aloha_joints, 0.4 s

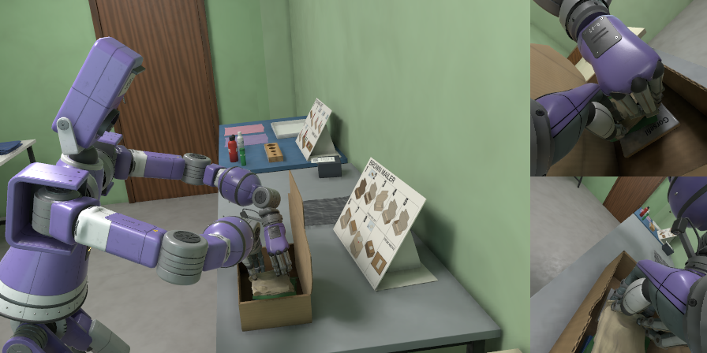R joints 97 29 -96 93 86 -39 -32, 481 36 51, 14 1 -99, 0 100 1, 0, tips 14 37 125, 22 49 125, 3 50 126, -13 48 122. L joints 94 30 -86 74 103 -49 -61, 559 36 51, 14 -1 -99, 0 100 -1, 0, tips 14 -36 125, 22 -51 126, 4 -52 126, -12 -47 122. Torso joints 444. Base. Camera 469 -1202 779, 6 94 -33, 99 -9 -9
[1.637, 0.519, -1.508, 1.286, 1.791, -0.856, -1.057, 0.00, 0.014, -0.036, 0.125, 0.022, -0.051, 0.126, 0.004, -0.052, 0.126, -0.012, -0.047, 0.122, 1.697, 0.500, -1.680, 1.622, 1.497, -0.688, -0.562, 0.00, 0.014, 0.037, 0.125, 0.022, 0.049, 0.125, 0.003, 0.050, 0.126, -0.013, 0.048, 0.122, 0.444, 0.000, 0.000, 0.000]

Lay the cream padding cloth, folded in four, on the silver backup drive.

[1.637, 0.531, -1.502, 1.289, 1.797, -0.864, -1.068, 0.01, 0.015, -0.032, 0.124, 0.021, -0.063, 0.127, 0.004, -0.063, 0.126, -0.012, -0.063, 0.122, 1.698, 0.485, -1.681, 1.620, 1.485, -0.689, -0.541, 0.00, 0.015, 0.031, 0.124, 0.021, 0.062, 0.125, 0.004, 0.062, 0.126, -0.013, 0.062, 0.122, 0.444, 0.000, 0.000, 0.000]
